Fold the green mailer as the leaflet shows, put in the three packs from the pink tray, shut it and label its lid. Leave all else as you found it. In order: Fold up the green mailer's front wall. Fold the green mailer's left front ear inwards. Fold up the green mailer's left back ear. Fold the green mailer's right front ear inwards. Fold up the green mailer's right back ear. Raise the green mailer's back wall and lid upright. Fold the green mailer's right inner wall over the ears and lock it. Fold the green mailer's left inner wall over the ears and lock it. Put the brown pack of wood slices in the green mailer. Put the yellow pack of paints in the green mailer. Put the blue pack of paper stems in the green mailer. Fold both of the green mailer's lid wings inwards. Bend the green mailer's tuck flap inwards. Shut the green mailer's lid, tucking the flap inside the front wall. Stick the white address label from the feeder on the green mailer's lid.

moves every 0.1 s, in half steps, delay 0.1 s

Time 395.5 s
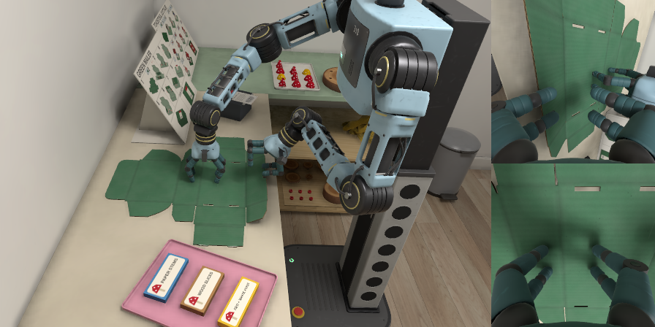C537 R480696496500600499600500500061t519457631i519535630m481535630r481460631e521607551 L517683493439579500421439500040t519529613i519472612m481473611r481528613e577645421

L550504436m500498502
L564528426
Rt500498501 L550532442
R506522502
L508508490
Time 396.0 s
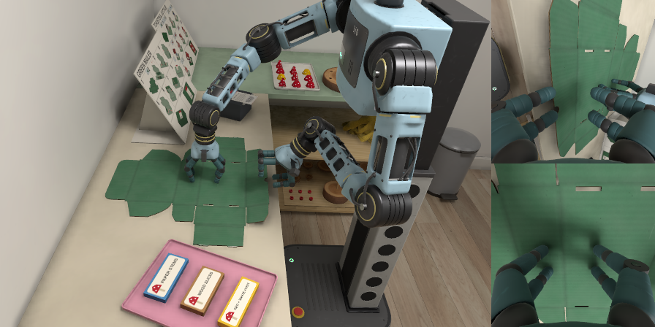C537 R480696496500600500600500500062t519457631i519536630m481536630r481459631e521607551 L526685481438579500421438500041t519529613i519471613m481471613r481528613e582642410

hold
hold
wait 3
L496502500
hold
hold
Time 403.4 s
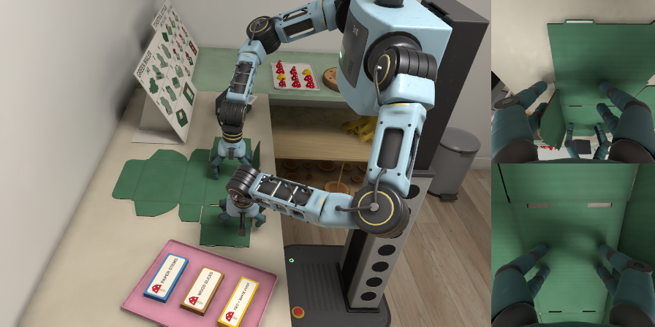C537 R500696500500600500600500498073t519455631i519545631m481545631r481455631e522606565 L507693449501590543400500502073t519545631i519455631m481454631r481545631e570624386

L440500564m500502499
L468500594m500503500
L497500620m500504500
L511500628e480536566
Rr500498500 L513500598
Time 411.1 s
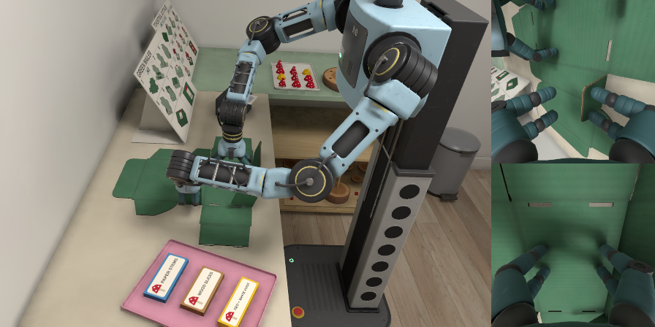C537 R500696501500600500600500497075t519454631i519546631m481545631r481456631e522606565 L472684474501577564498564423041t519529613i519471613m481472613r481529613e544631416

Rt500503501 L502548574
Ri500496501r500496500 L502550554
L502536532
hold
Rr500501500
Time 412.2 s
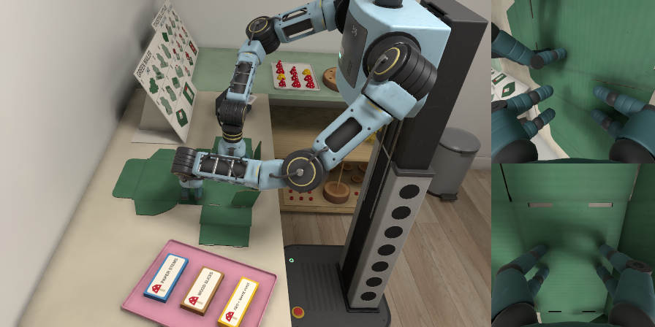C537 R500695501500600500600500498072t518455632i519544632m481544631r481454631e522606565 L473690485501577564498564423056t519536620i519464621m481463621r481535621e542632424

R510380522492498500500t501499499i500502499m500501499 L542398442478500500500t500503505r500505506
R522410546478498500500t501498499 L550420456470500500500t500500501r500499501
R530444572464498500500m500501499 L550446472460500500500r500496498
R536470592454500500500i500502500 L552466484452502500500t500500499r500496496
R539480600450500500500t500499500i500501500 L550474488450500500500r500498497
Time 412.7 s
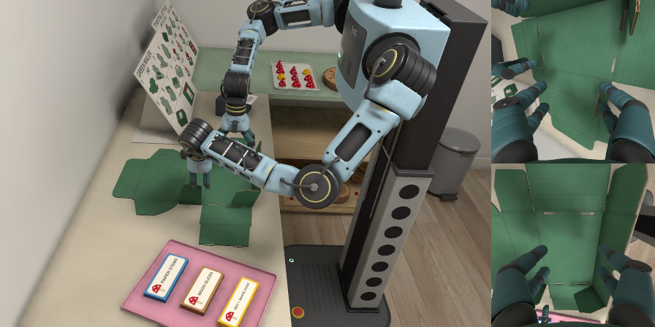C537 R502676507500600490600500498072t519456631i519544631m481544631r481455631e523595581 L481673475501587549498549413074t519545632i519455631m481454631r481547634e547631411

R544486600452500502500 L550476488448500500500
R548492600458500502500 L552476486450500502500
R555508604472500502500 L552476486448500502500
R559522604 L548478486452500500500
R548522576 L534484490464500500500
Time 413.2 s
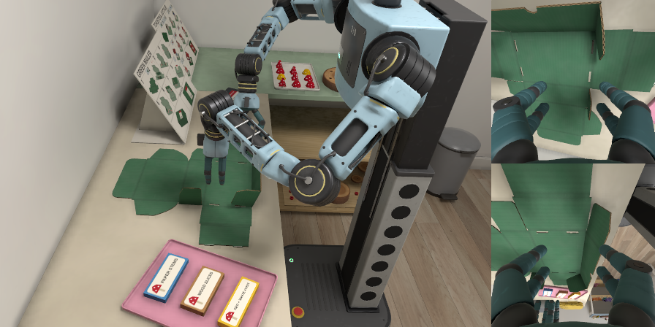C537 R511673527499591460600501498073t519455631i519545631m481545631r481455631e548592609 L491669472500599516498516401074t519545631i519455631m481454631r481545631e544629410

R528514542
R512504512500500498500
L502500496
hold
R502500498
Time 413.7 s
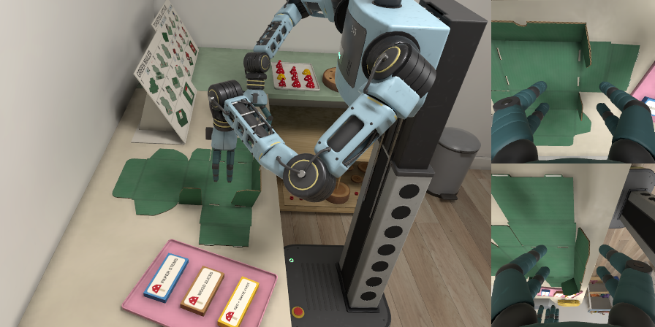C537 R517676537499590457600500498073t519455631i519545631m481545631r481455631e557590615 L495667470500600500498500400074t519545631i519455631m481454631r481545631e542628412

hold
hold
L506500498
R502500496
L506498498
R502500498
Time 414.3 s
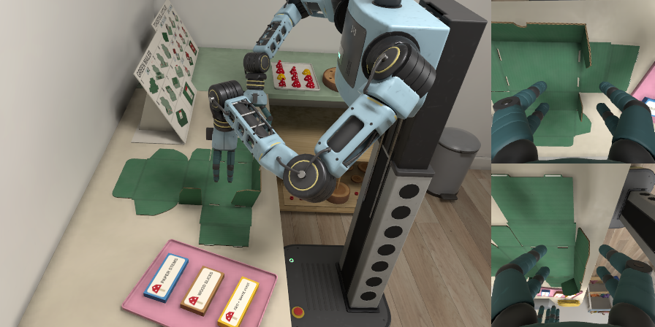C537 R517676537499591457600500498073t519455631i519545631m481545631r481455631e557591615 L495667470500600500498500400074t519545631i519455631m481454631r481545631e542628412

hold
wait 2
Lt500501500i500499500r500501500
Lt500506501i500495501m500495501r500505501
Lt500513501i500487501m500487501r500513501
Lt500516500i500483500m500483500r500518500
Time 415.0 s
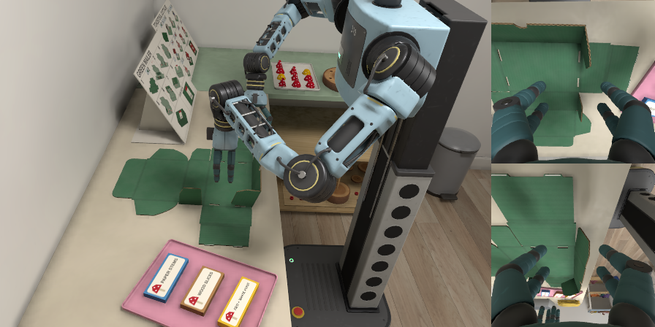C537 R517677536499591457600500498073t519455631i519545631m481545631r481455631e557591615 L496667470500600500498500400081t519549632i519452631m481452631r481548632e542628412

Lt500512500i500485500m500485500r500516499
Lt500509499i500490499
Lr500504499
hold
hold
L508508516t500489500i500511500m500510500r500489500
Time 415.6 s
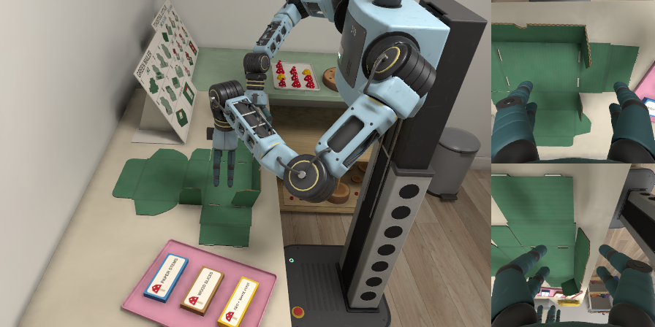C537 R517677536499591457600500498073t519455631i519545631m481545631r481455631e557591615 L496667470500600500498500400112t519566631i519434631m481434632r481566631e542628412

L512518534t500488500i500512500m500512499r500488500
L518526550t500489500i500511500m500510499r500488500
L518528552t500489499i500511499m500509499r500489499
L518528552t500495500i500503500m500503500r500498500
L516532546t500493501i500510501m500511501r500490501
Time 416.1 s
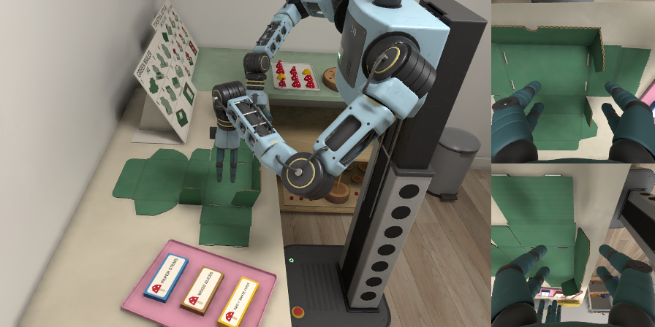C537 R517677536499591458600500498073t519455631i519545631m481545631r481455631e557591615 L498670477500600500498500400088t519552631i519448631m481447631r481552631e542629416

L512542538t500496500i500504500m500505500r500495500
L508548530r500496500
L504548518t500497500i500505500m500505500r500495500
L504544506t500487500i500520499m500520499r500481499
L502540500t500501500i500500499m500501500r500500499
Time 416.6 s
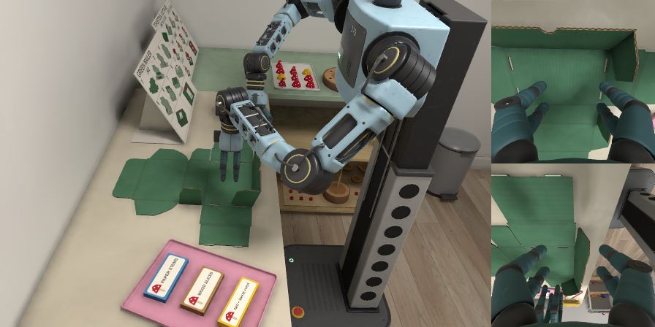C537 R517677537499591457600500498073t519455631i519545631m481545631r481455631e557591615 L499679485500600500498500400074t519545631i519455631m481454631r481545632e542631422

L502538498i500495499r500505499
L502536498
L502536498t500502500r500505500
L502536498
L502536498
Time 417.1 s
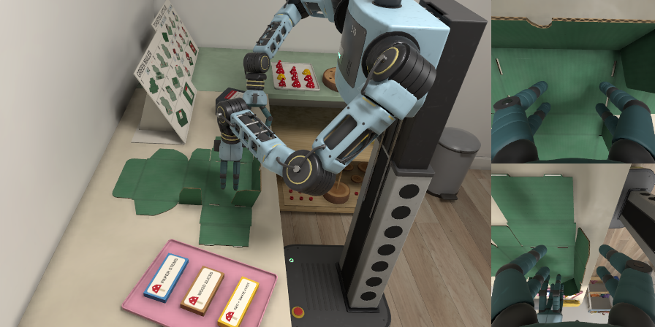C537 R517677536499591457600500498073t519455631i519545631m481545631r481455631e557591615 L499687485500600500498500400073t519545631i519456631m481456631r481544631e544633423

L502536498
L502536498
L502538498
L502536498
L502526498
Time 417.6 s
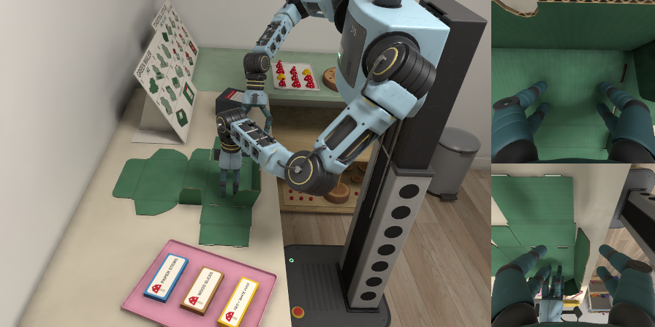C537 R517677537499591457600500498073t519455631i519545631m481545631r481455631e557591615 L499695485500600500498500400074t519545631i519455631m481456631r481545631e545634424

hold
Lt500499500m500498500
hold
Lm500497500
Li500500501
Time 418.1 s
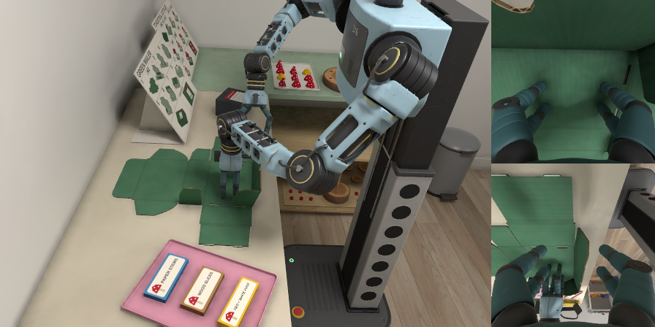C537 R517677536499590457600500498073t519455631i519545631m481545631r481455631e557591614 L500696486500600500498500400075t519546631i519455631m481456631r481546631e545634425

R498516498
R498548498500502500500 Lt500498501m500496501r500499501
R494580498e470526480
R486596500
R468582500
R446552498 Lm500496500
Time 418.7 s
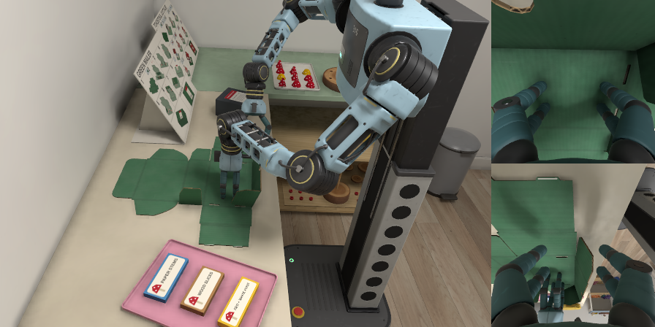C537 R517687536499590457600500497074t519455631i519545631m481545631r481455631e553594612 L500696485500600500498500400075t519546631i519455631m481456631r481545631e545634425

R426522490 Lm500495500
R414504480
R424500456 Lr500499500
R448498422
R477500392m500498501 Lt500498500
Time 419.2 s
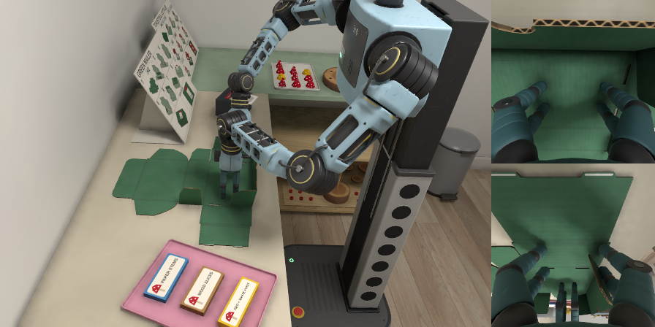C537 R503693534499590457600500498073t519455631i519545631m481547631r481455631e544599604 L500696485500600500498500400075t519546631i519455631m481456631r481545631e545634425

R497500372m500498501e442522432 Lm500494500
R507500384m500498501
R506500424 Lt500497501
R502496490 Li500501501m500494500
R496492560m500501500
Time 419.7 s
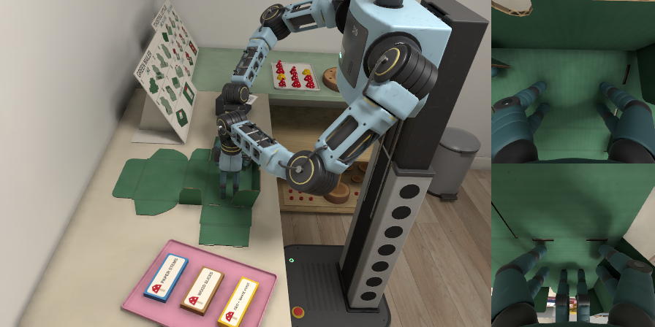C537 R501693512499591458600500498074t519455631i519545631m481543632r481455631e533604592 L499696485500600500498500400075t519545631i519454631m481455631r481545631e545634425

R489486608t500507492i500488486m500489485r500512486 Lm500494500
R483480632t500515483i500485483m500486482r500515483
R477478624500504498500t500513488i500489491m500490491r500511491 Lt500498501i500502501
R475478600498512494500t499506498i500492499m500493499r500508499 L502520498m500498500
R474484566496520486500t499501497i500497495m500498495r500503495 Li500502500m500499500r500498500
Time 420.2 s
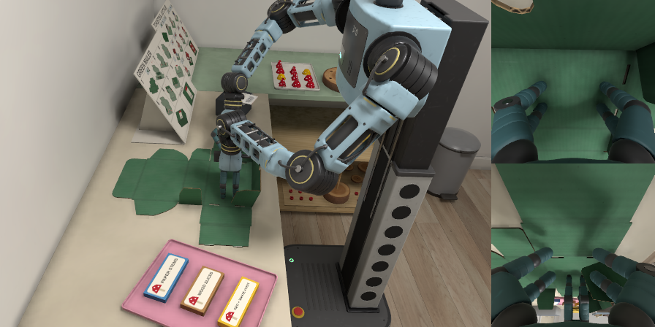C537 R499690531499590457600500497047t520468618i519532618m481531618r481468618e541599602 L499696485500600500498500400075t519545631i519455631m481451631r481545631e545634425

R474490534496530480500t499502498i500497497m500497497r500504497e502492504 Lt500495500i500507500m500507500r500492500
R474496510494536476500t500508495i500489494m500489494r500512494e488498492 Lt500491500i500513500m500514501r500486500
R474496498494540476500t500501496i500500496m500500496r500500496 Lt500488499i500516499m500518500r500483499
R476498496494540474500t500502498i500497497m500497497r500503497 Lt500489500i500514500m500515500r500486500
R476498496494540474500t500496500i500506500m500506500r500494500 Lt500495500i500508500m500511500r500493500
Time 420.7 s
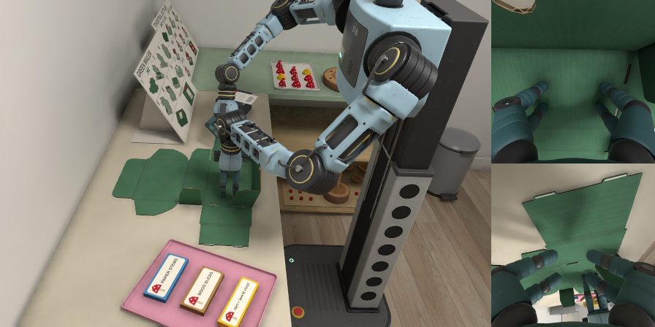C537 R494688539501589454596487477033t519474614i519524614m481523614r481477614e543598604 L499696486500600500498500400068t519543631i519458631m481454631r481541631e545634425

R476498496492542474500t500498500i500504500m500504500r500496500 Lt500499501i500501501m500507500r500499501
R476498496492542474500t500499499 Lt500501501i500499501m500503501r500501501
R476498496492542474500t500500499 Li500498501m500501501r500502501
R476498496492540474500 Lt500502500i500496500r500503500
R476496494494540474500 Lm500499500r500503500
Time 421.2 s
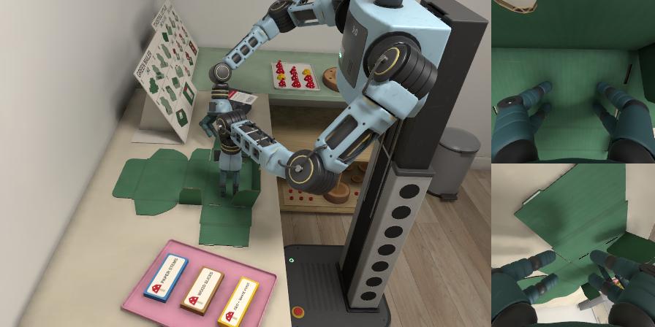C537 R489688539504586449581468452041t519471613i519529613m481529613r481472613e541600602 L499696486500600500498500400063t519541631i519462631m481459631r481539631e545634425

R476496496494540474500 Lt500502500i500495500m500498500r500504500
R476496496494540476500
R476498496492542476500e490502490 Li500495500
R478498496492542476500 Lt500503500r500505500
R478498496492542474500 Lm500497500
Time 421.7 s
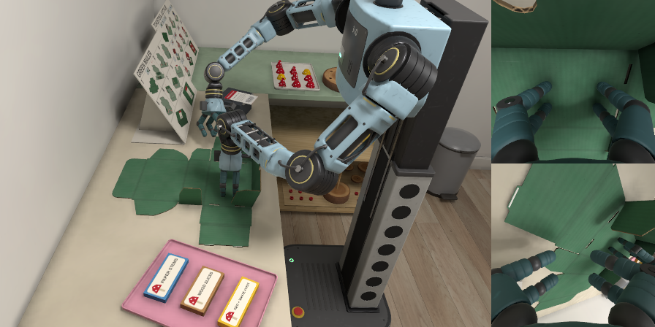C537 R484687538504583444557452433041t519471613i519529613m481529613r481471613e539601599 L499696486500600500498500400063t519541631i519462631m481459631r481539631e545634425

R476498496494540474500 Li500495501r500505501
R476498496494540474500 Lt500503501
R476498496494540474500
R478498496492540474500
R478504496492540476500
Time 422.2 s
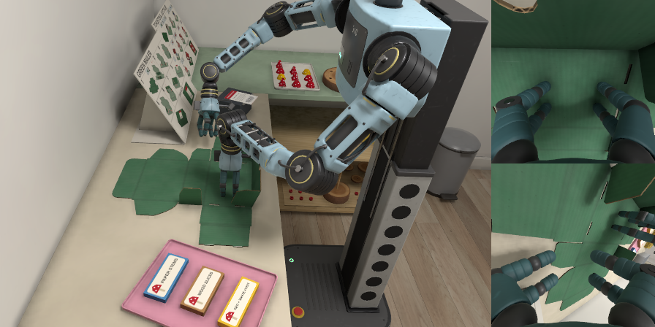C537 R479687537501579439526441424041t519471613i519529613m481529613r481471613e537602597 L499696486500600500498500400065t519541631i519461631m481458631r481539631e545634425

R480514496494536478500
R484518496496528484500
R490514496
R496508498
R500502498500502500500
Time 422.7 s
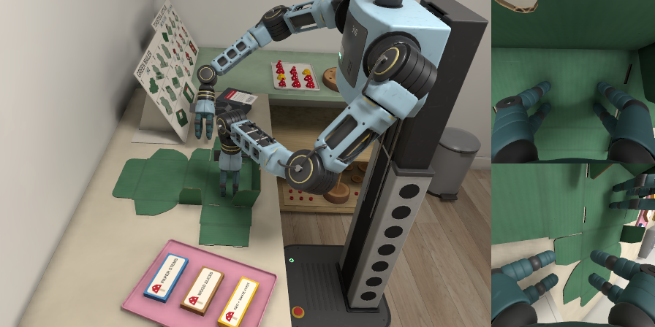C537 R475689537498577436499436423041t519471613i519529613m481529613r481471613e536605594 L499696486500600500498500400065t519541631i519461631m481458631r481539631e545634425

hold
R500500498
hold
hold
R498514494
R498526490
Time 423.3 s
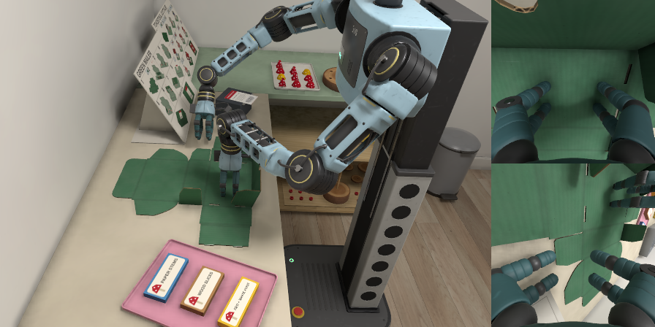C537 R475689537498576436498436424041t519471613i519529613m481529613r481471613e536605594 L499696486500600500498500400065t519541631i519461631m481458631r481539631e545634425

R498538484
R498540482e488520470
R498528480
R498516478
R500504478
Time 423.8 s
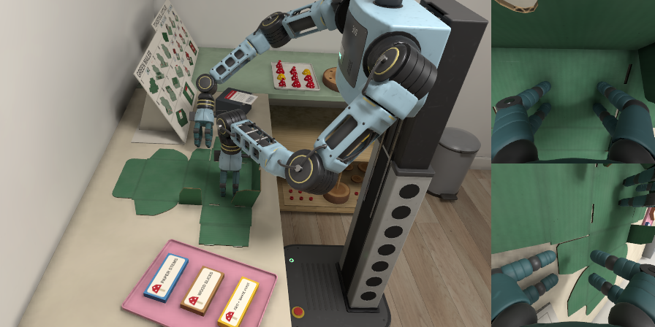C537 R475696534498576435498435424041t519472613i519529613m481529613r481472613e534609590 L499696486500600500498500400065t519541631i519461631m481458631r481539631e545634425

R500502478
Rr500499500
hold
R500496488
R500492488
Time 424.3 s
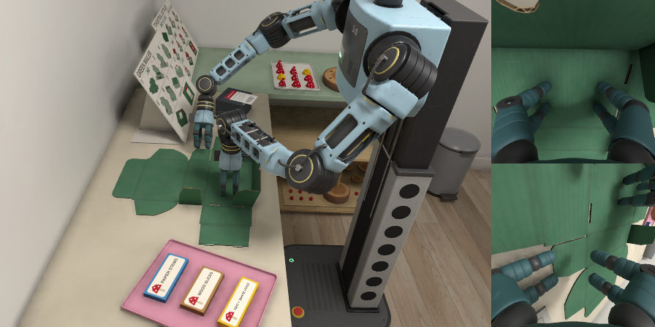C537 R474696532498577436498436423041t519472613i519529613m481529613r481471613e534609589 L499696486500600500498500400065t519542631i519461631m481457631r481540631e545634425

R500484488
R500480488
R502474484
R502470482
R500462474
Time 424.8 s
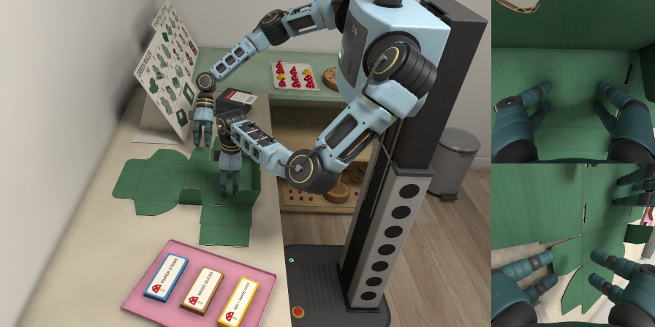C537 R474692531498577436498436423042t519471613i519529613m481529613r481471613e534607590 L499696486500600500498500400065t519542631i519461631m481457631r481540631e545634425

R500456464
R500454452
R500456446
R502464468
R502476500e502484512
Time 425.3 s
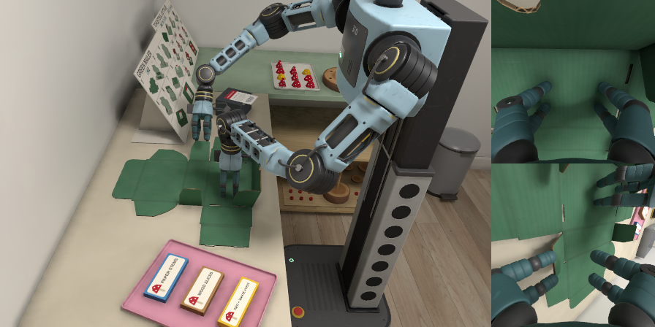C537 R474683526498577437498437423040t519472612i519529613m481529613r481472612e533602592 L499696486500600500498500400065t519543631i519462631m481457631r481541631e545634425

R502504536
R502534560
R504568550
R502582524
R500564486
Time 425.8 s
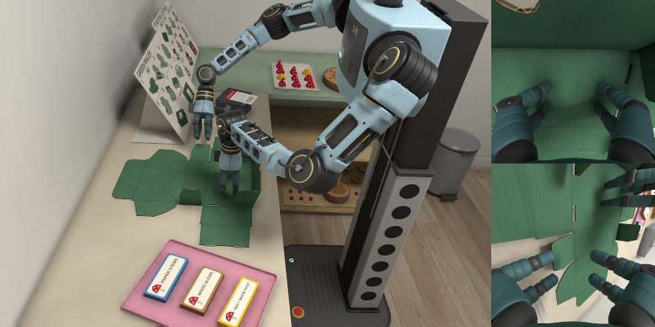C537 R475688533498576435498435424041t519471613i519529613m481529613r481471613e534603594 L499696486500600500498500400065t519542631i519461631m481456631r481540631e545634425

R498532462
R498496456
R498472460e486478500
R498454456
R498446446
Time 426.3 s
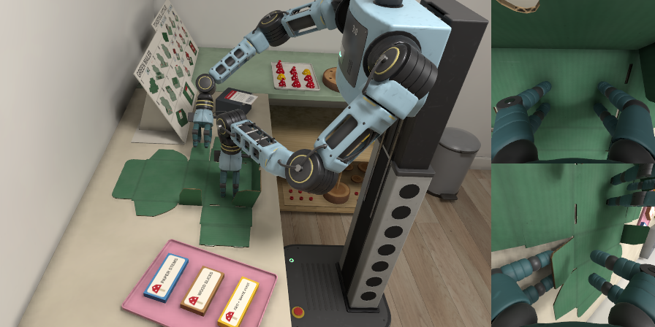C537 R474691526498577436498436424041t519471613i519529613m481529613r481471613e533607589 L499696486500600500498500400065t519543631i519461631m481456631r481540631e545634425

R498452430
R498466418
R498490412
R496512412
R498538420
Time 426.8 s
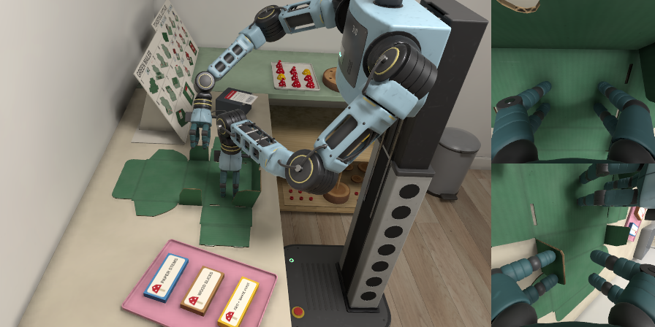C537 R474684512498577436498436423042t519471613i519529613m481529613r481471613e529603586 L499696486500600500498500400065t519543631i519461631m481456631r481540631e545634425

R498552432e484534434
R500544456
R498526478500500502500
R490506494500500516500
R482498500502500530500
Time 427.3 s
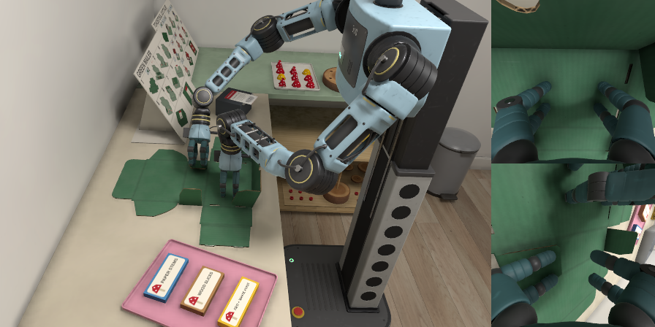C537 R474692501498576436498436424041t519471613i519529613m481529613r481471613e526608575 L499696486500600500498500400065t519543631i519461631m481456631r481540631e545634425

R476494502502500542500
R470492502502502546500
R460490506502500546500
R446488512502500542500
R438490516500500538500
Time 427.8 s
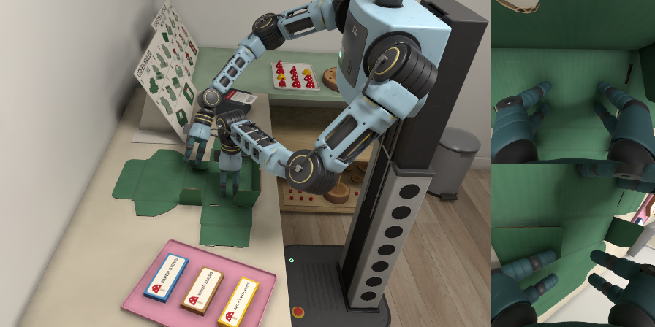C537 R467690502476573436517439423041t519471613i519529613m481529613r481471613e527607579 L499696486500600500498500400065t519543631i519461631m481456631r481540631e545634425

R436490522500502536500
R458492538500502530500
R484492552502502522500e520502534
R512492544e518488544
R528488524500500506500e510476538
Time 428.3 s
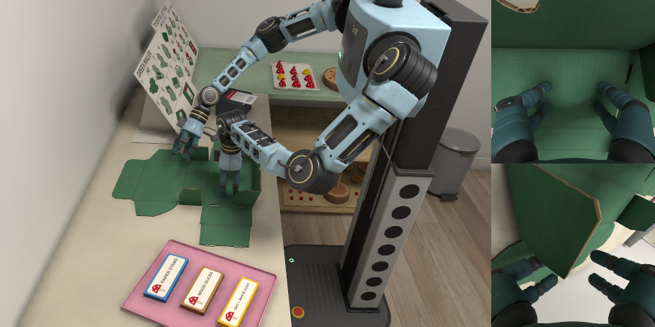C537 R458688509460567437529444422041t519471613i519529613m481529613r481471613e531611582 L499696486500600500498500400065t519543631i519461631m481456631r481540631e545634425

R532482506500500504500
R530474498500500504500
R534466492500498506500
R544460490500498506500
R554458492500500506500t500501499
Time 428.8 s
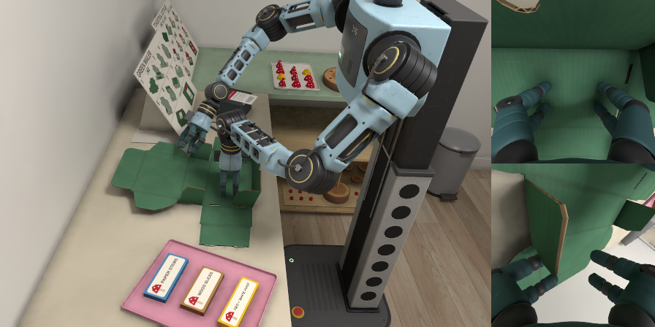C537 R463683511457565437532446423042t519470614i519529613m481529613r481471613e530603588 L499696486500600500498500400065t519543631i519461631m481456631r481540631e545634425

R562462498500500504500e458380482
R566470506502502504500e476406488
R570480506502502506500t500502499e496444504
R572490500502502506500e500470504
R574500498500502506500t500501499e506492510
